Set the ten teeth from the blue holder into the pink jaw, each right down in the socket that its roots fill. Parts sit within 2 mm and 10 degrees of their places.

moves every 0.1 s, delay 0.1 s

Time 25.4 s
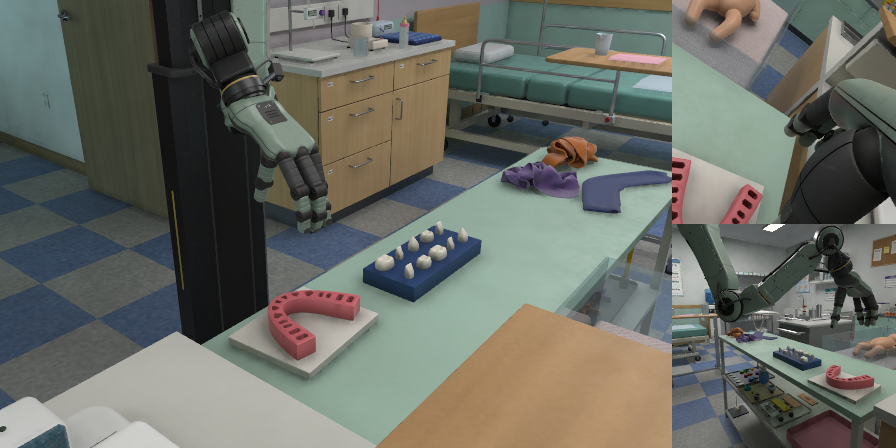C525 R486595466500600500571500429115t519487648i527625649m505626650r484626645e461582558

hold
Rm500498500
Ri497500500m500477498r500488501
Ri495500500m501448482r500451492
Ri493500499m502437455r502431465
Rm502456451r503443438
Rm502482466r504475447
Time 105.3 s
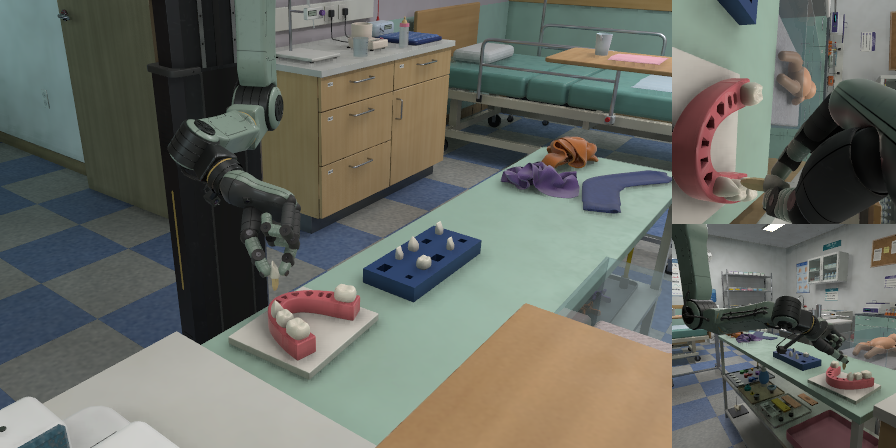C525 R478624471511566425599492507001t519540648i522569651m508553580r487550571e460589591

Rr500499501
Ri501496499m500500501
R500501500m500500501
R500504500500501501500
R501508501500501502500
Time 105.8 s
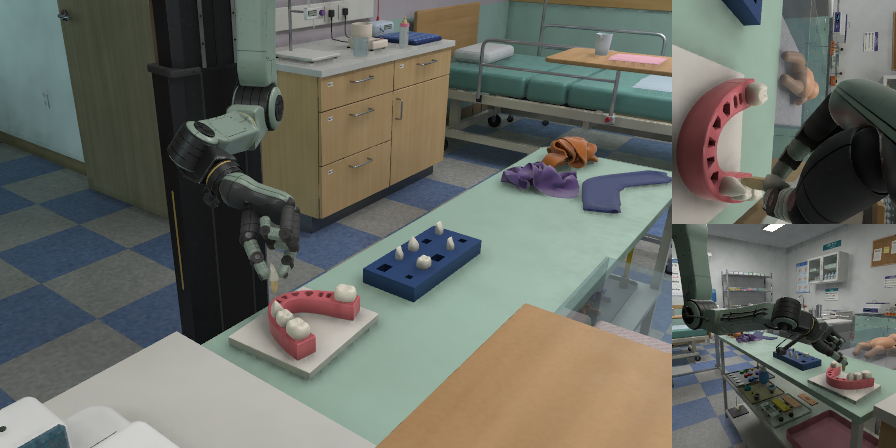C525 R478625471510566426599493507002t519540649i522569650m508553582r487549572e460589591

R501512501500501502500
R500513500
R500511500
R500510500
R500510500
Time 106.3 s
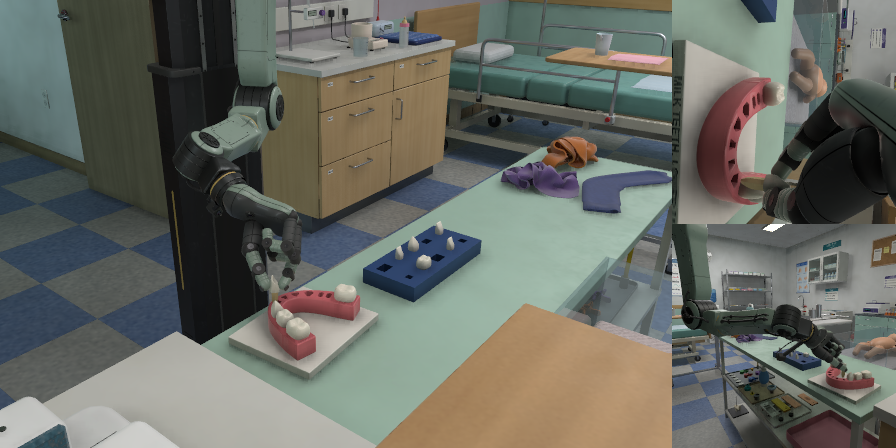C525 R479631471508566425600495506002t519540649i522569650m508553582r487549572e461589592

R500509501
R500509500
R500509500
R500507500
R500506500
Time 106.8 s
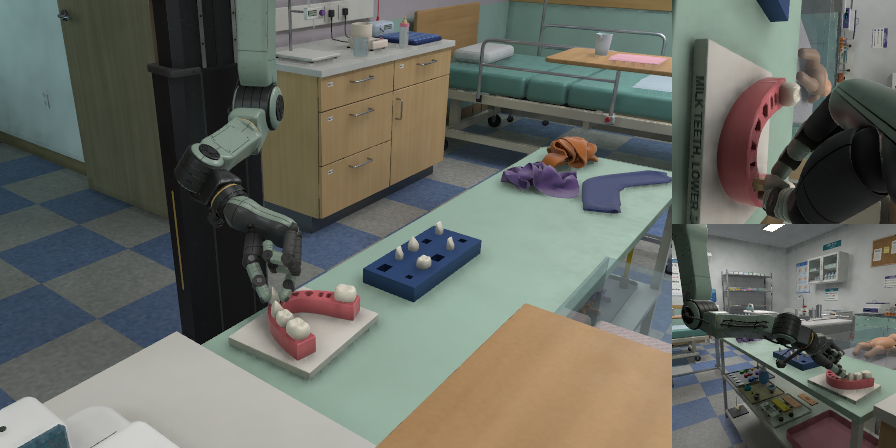C525 R479636471508566425600495506002t519540649i522569650m508553582r487549572e461589592

R500504500
R500502500
hold
hold
Rr500500501
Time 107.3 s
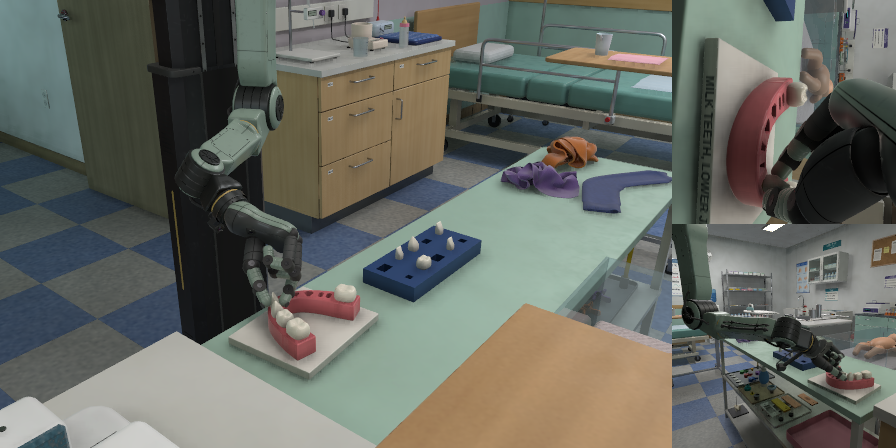C525 R479638471508566425600495506002t519540649i522569650m508553582r487549572e461589592

R500501501t500502500i500498500
Rt500499500i500501500r500500499
R500501500r500500499
Rt500499500
Ri500501500
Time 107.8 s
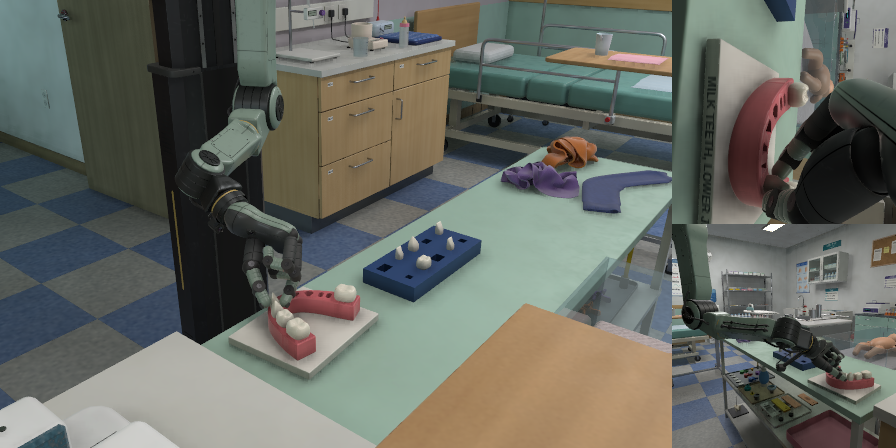C525 R478639471508566425600495506004t519539649i522570651m508553582r487549572e461589592

Rt501498500i500502500
Rt500495500i499506500m500500501r500500501
Rt501494500i499508500m500500503r500499504
Rt500497500i499506500r500499506
R500499500m500500503
R500497500m500500503r500500503
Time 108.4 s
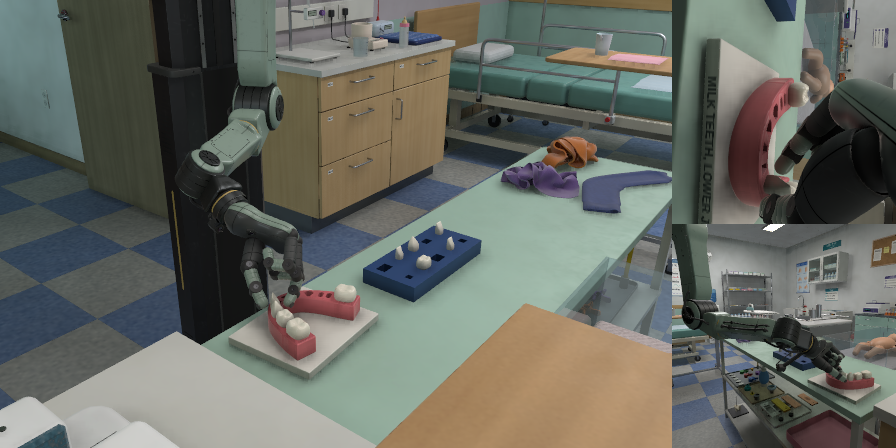C525 R479639471508566426600495506013t519533649i521578650m508553585r487548576e461589592

R500491500r500500502
R500484500m500500503
R505476500500501500500
R511471500501502500500
R525471501502505499500
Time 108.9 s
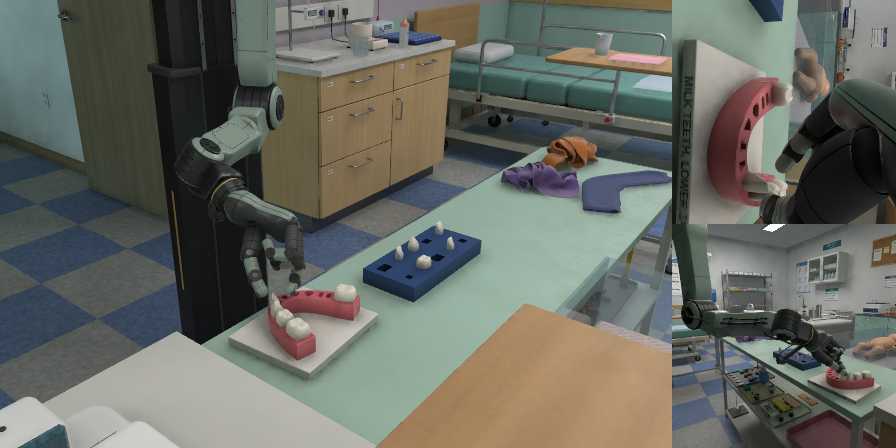C525 R479633471507566426600495505013t519533649i521579650m508553588r487548579e461589593

R539475502503507498500
R547481504503508497500
R549486506502508495500
R550491509502508494500
R549494513502507494500
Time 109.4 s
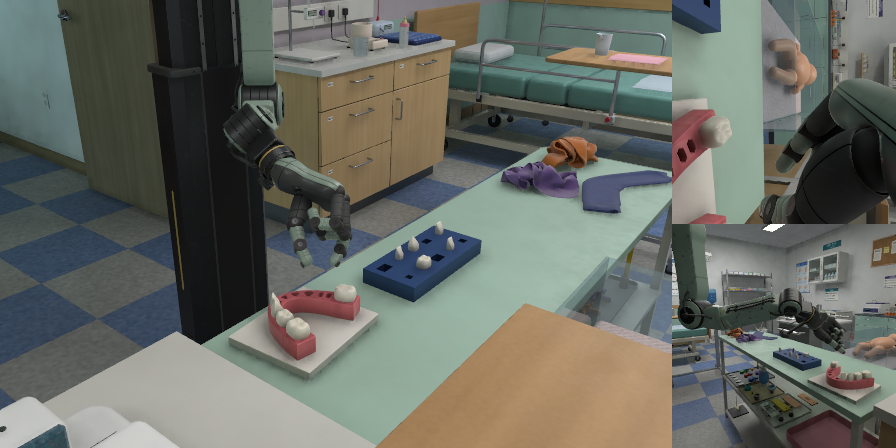C525 R500619472500570429599491491013t519533649i521579650m508553589r487548580e462589597

R549495517502506494500
R548497521503506493500
R544499524503507494500
R540500525502507495500
R537502527502506496500
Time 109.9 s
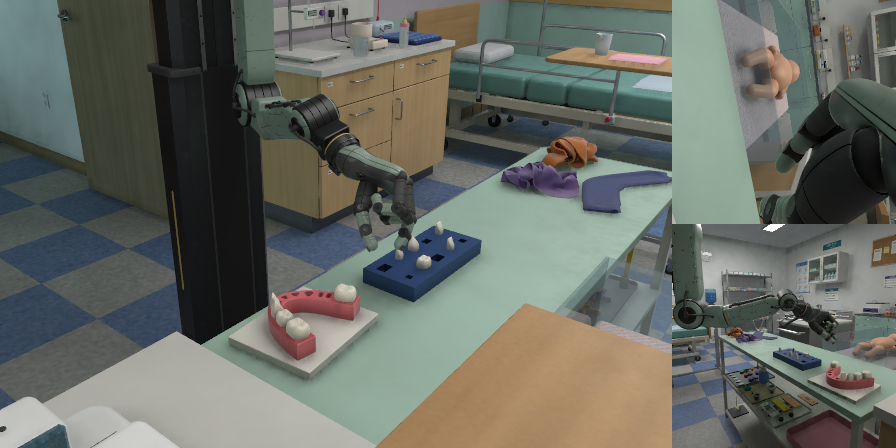C525 R526617482497574433595482476013t519533649i521579650m508553589r487548580e459589600

R534503529502506498500
R532504530502507499500
R529505531502507500500
R527505532502507501500
R524505533501508503500
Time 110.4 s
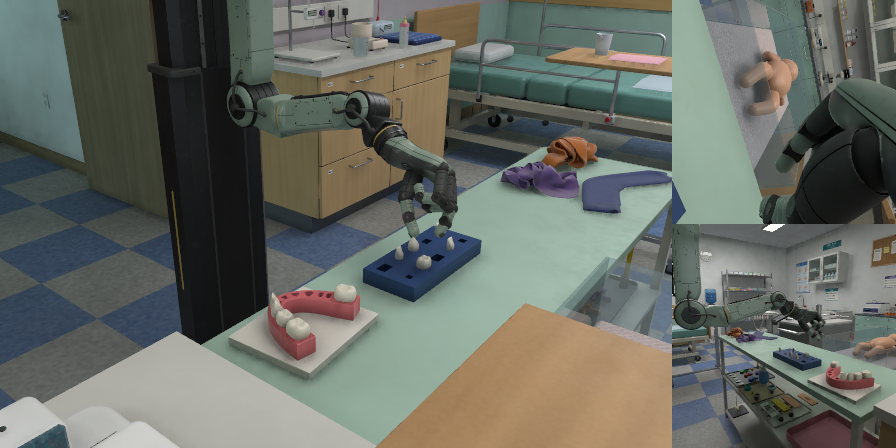C525 R543619496491576436591480464013t519533649i521579650m508553589r487548580e457589600

R522506533500509504500
R521508535500509505500
R520510537500510506500
R519512538499510507500
R517514536499510507500
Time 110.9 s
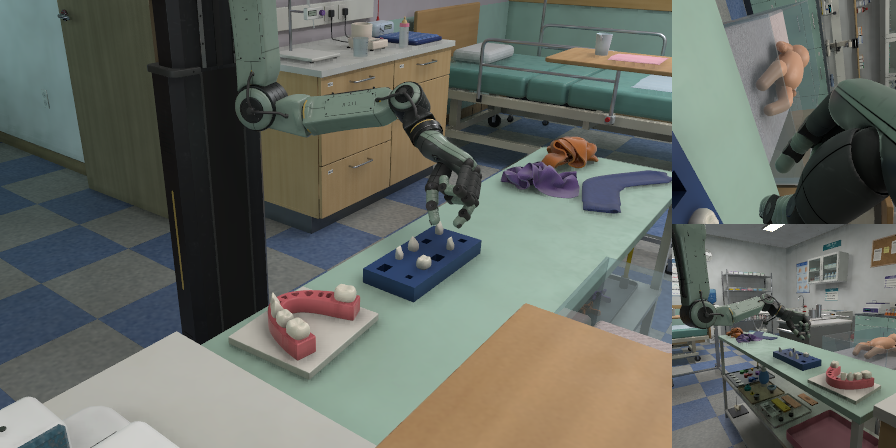C525 R556623518473575439584487447013t519533649i521579650m508553589r487548580e464589595

R514515531499509507500
R509515522499506505500
R504514512500503503500
R501508505
R500502501
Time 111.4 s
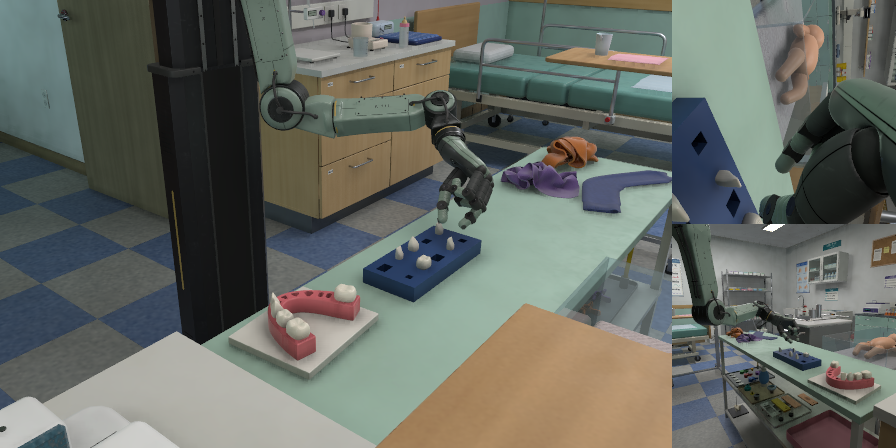C525 R562631532457569441577493436013t519533649i521579650m508553589r487548580e476588594

hold
hold
R500506500
R500512500
R500516500
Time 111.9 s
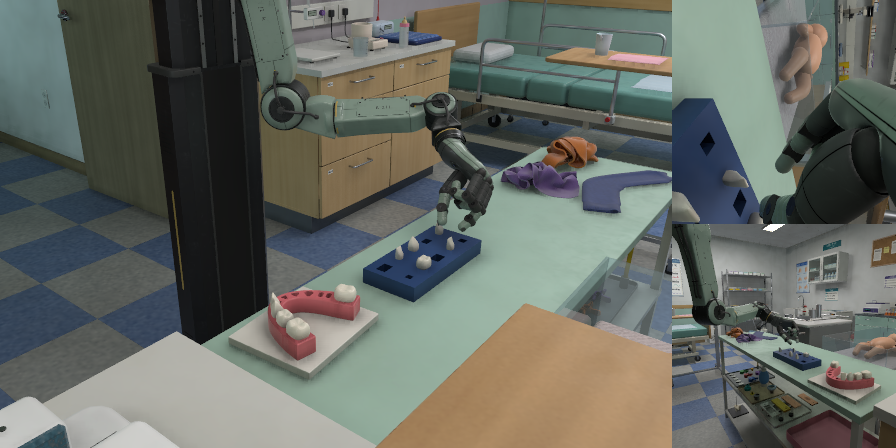C525 R562632533457569442577494436013t519533649i521579650m508553589r487548580e476588594

R500518500
R500516500
R500513500
R500509500
R499506500
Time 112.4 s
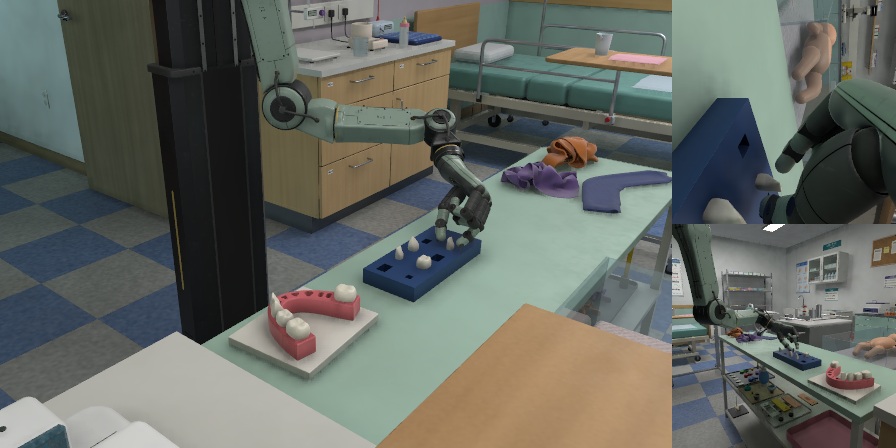C525 R562640532457569442577494436013t519533649i521579650m508553589r487548580e477588594

R500503500
R500502500
hold
Rt501500500
Rt502500500
hold
Rt502502500i500497500
Rt501505500i500494500
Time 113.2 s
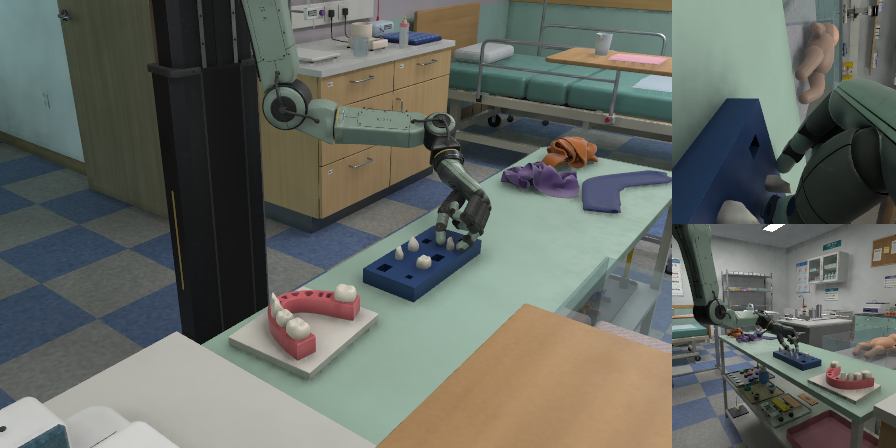C525 R562643533457569442577494436013t518533649i521579650m508553589r487548580e477588594

Ri500494500
Rt501505500i500494500
Rt501505500i501494500
Rt501505500i501493500
Rt501505500i500497500
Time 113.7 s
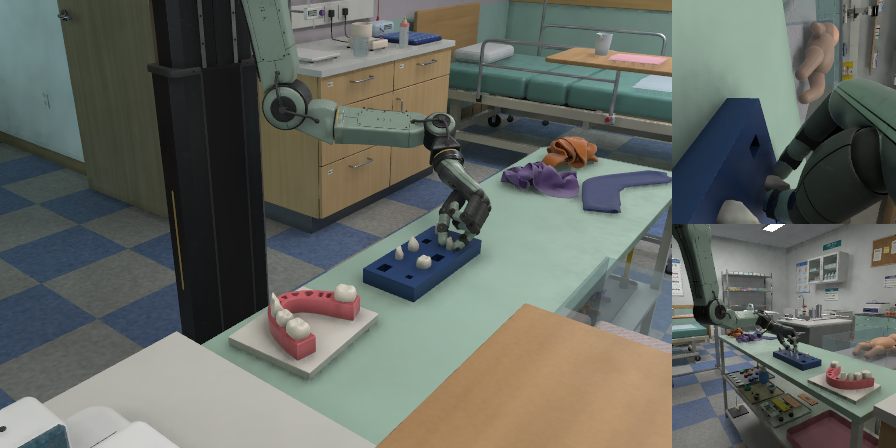C525 R562643532457569442577494436002t518540649i521570651m508553589r487548580e477588594

Rt501501500i501496499
Rt501504498i501492497m500500499r500500499
Rt502506498i502490497m500500496r500500496
hold
Rm500500496r500500496
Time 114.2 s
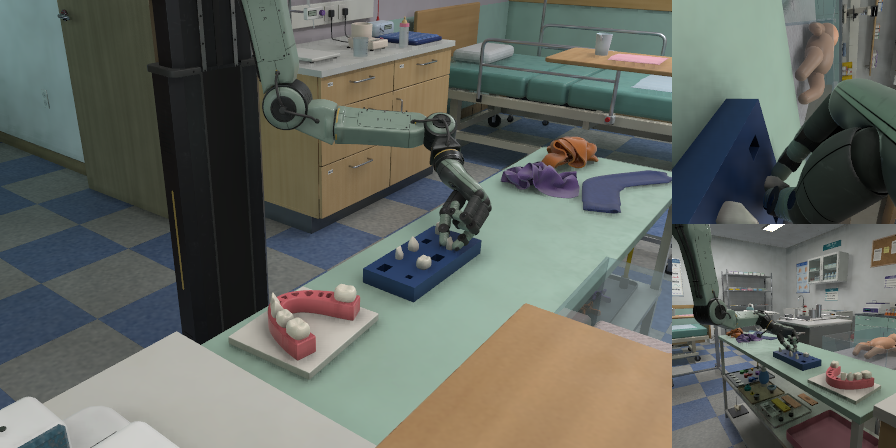C525 R562643532457569442577494436001t519541648i522568651m508553587r487548577e477588594

Ri501492497m500500496r500500497
Rm500500496r500500497
Rt501506498m500500496r500501497
R499500500
R499498500i501492498m500500497r500501498
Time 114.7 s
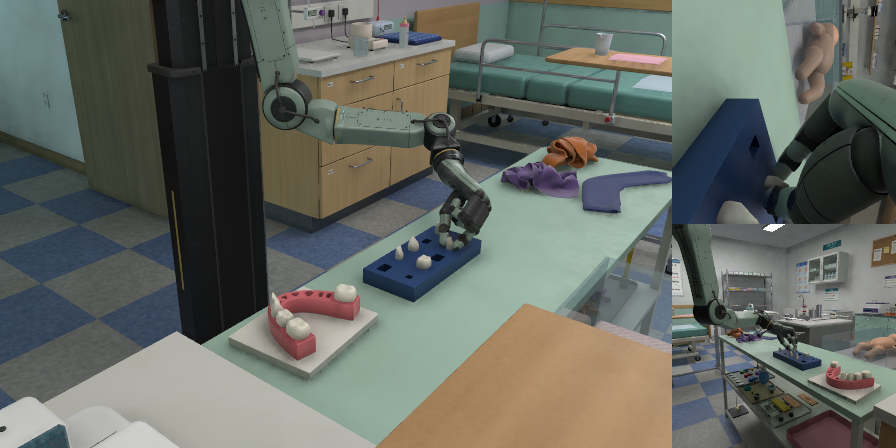C525 R562643532457569442577494436000t519541648i522568651m508553581r487549572e477588594

R500495500t501505499r500501498
R500489500t500504499i501494498m499500500r500501499
R500485500m500500502r500500501
R500482500i501495499m500500503r500500502
R500481500
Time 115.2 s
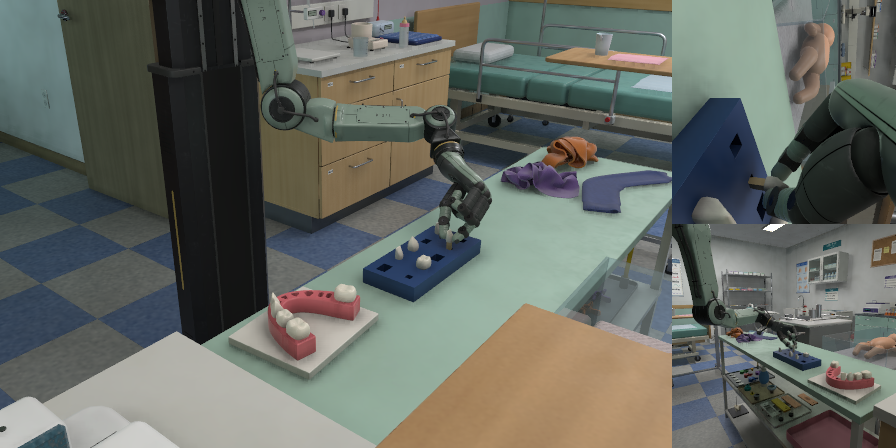C525 R562638532457569442577494436001t519540648i522568650m508553580r487550571e476588594

R500482500t501505499r500500502
R501485500
R500490500
R500494500
R500497500
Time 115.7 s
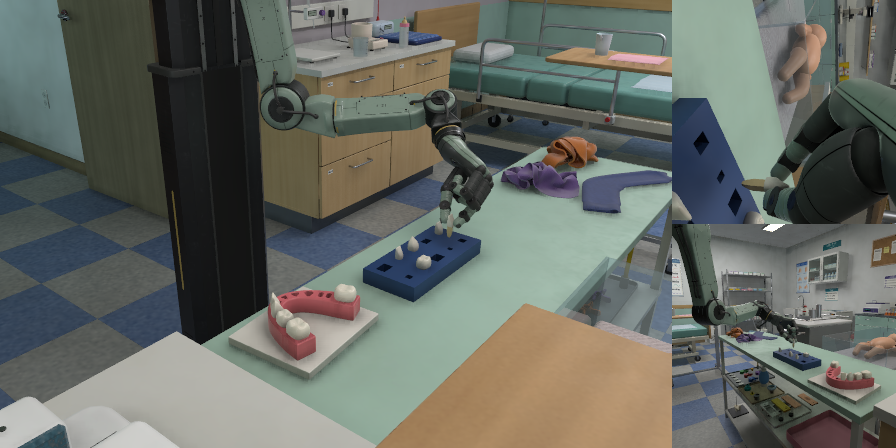C525 R562630533457569442577494436001t519540649i522568651m508553581r487550573e476588594

hold
hold
R499493496500499499500
R496486489500499498500
R491486479501497496500
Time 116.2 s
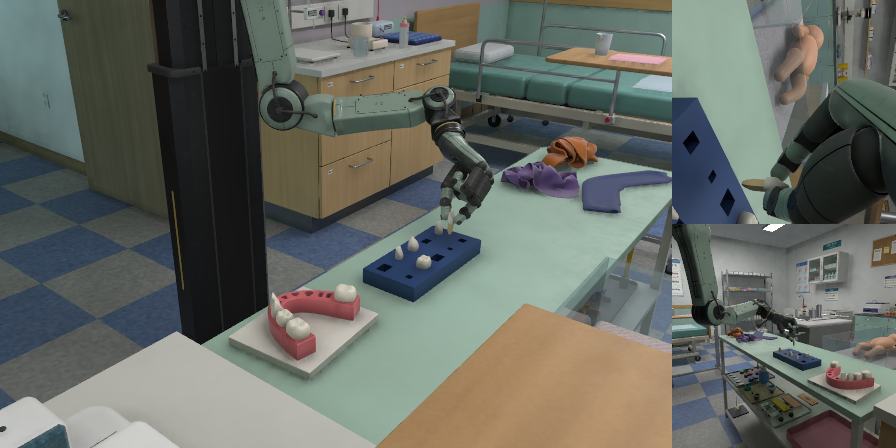C525 R562627531459570442577493437001t519540649i522568651m508553581r487550573e475588594

R487489469501495494500
R482491461501494492500
R478493457501493491500
R476496458500493492500
R475498460499494493500m500500501
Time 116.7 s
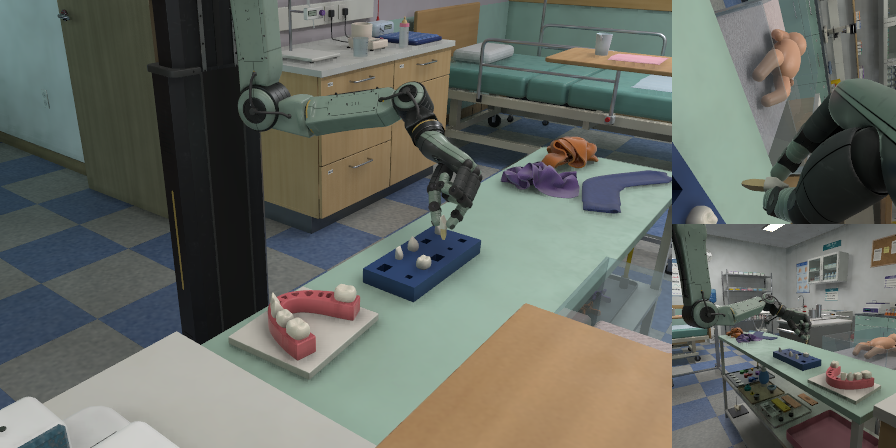C525 R554622514472575441581486444001t519540649i522568651m508553581r487550573e464589595

R472498462499494494500t501506499r500500499
R469498464498494496500i501494498m500500499
R466499465497495498500
R463499467497496499500r500500499
R460499470498497501500
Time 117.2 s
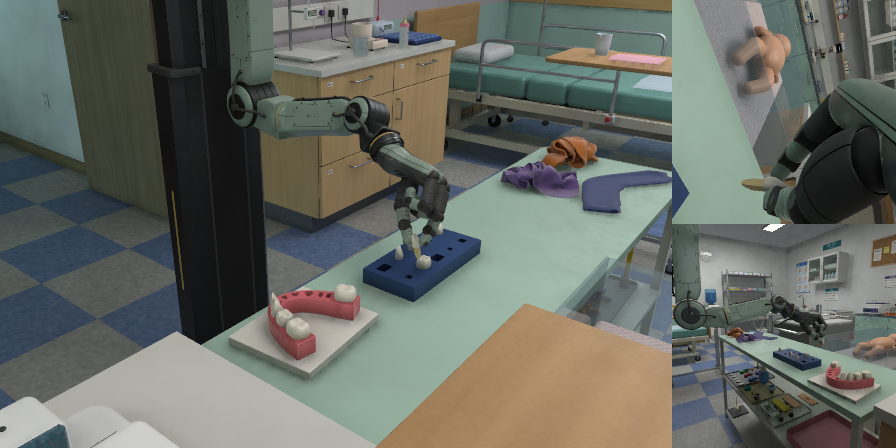C525 R537621491487576437586477454001t519540649i522568651m508553581r487550572e457589600

R458499474498498503500
R456499477497498504500
R454499481498498505500
R453499485498498507500
R453499488498499507500
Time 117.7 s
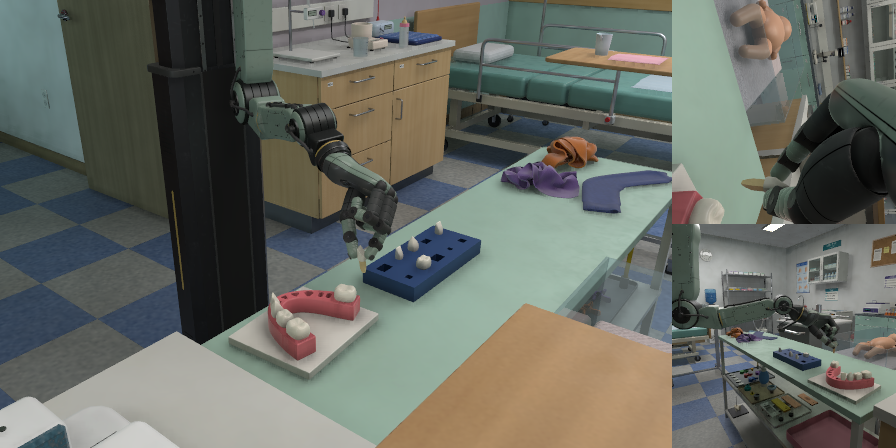C525 R512620478486573433590481460001t519540649i522568651m508553581r487550571e458589604

R452500492499499507500
R452501495499498506500
R456503498499498505500
R461506500500499504500
R473510501500499503500
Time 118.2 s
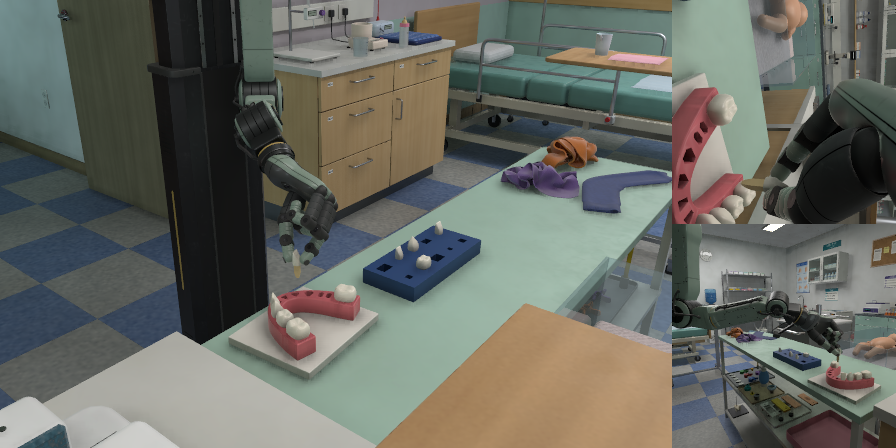C525 R488621475482570431592488464001t519540649i522568651m508553581r487550571e460588608

R485512500
R493509500t502505499i500495499m500500499
R498504500i500496499m500499500
Rm500500501r500500501
hold
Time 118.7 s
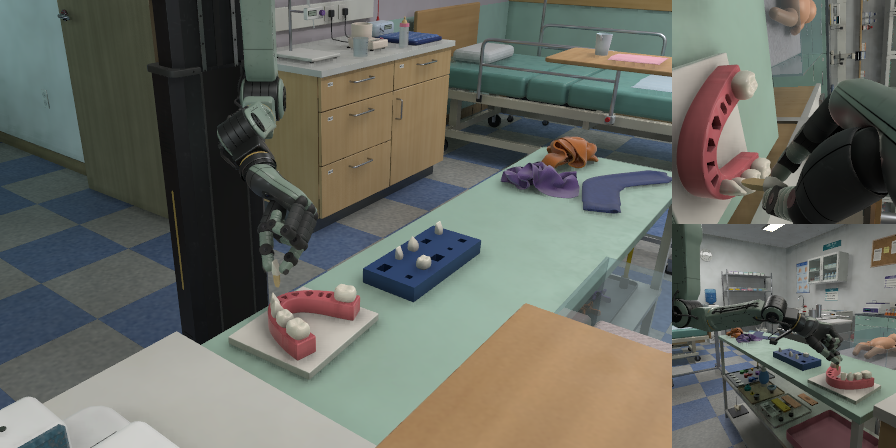C525 R480625475481570431593491465001t519540649i522568651m508552581r487550571e462588608

hold
R500503500501499502500
R500507501501498503500
R501510500501498503500
R501512500
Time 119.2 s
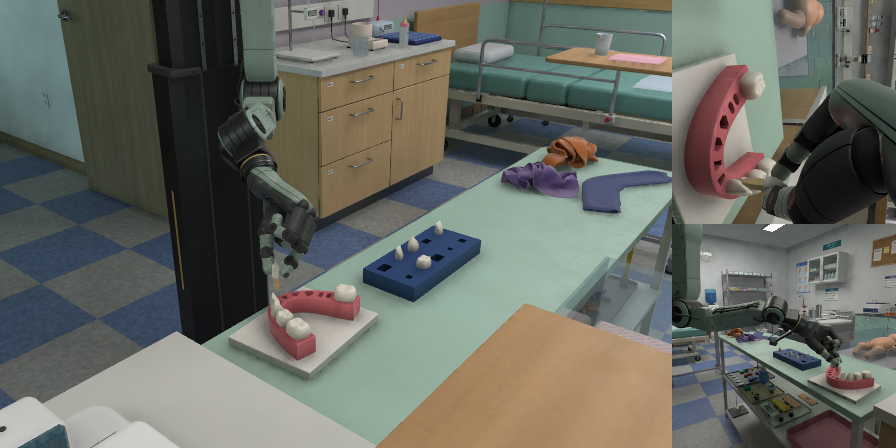C525 R480627476480570431594494466001t519541649i522568651m508553581r487550572e462588608

R500511500500499501500
R500510500
R500509500
R500509500
R500510500
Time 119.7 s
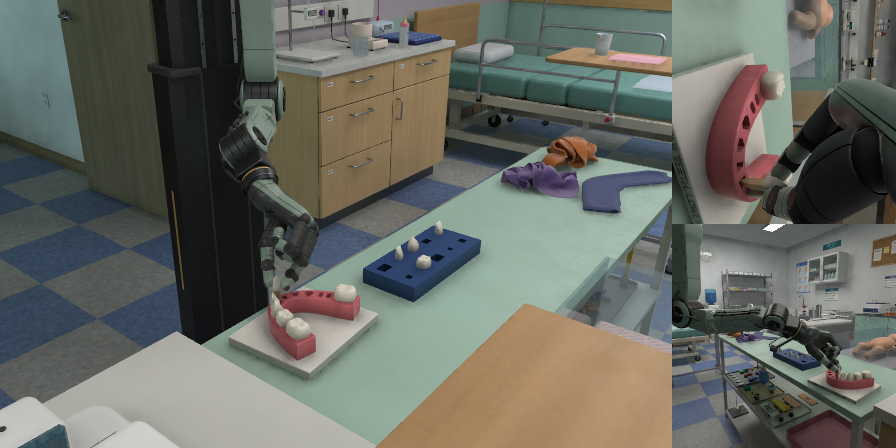C525 R480633475480570431594495467001t519541649i522568651m508553581r487550572e462589607

R500509500
R500508500t500505498i501495498m500500501
R500507500
R500505500
R500503501
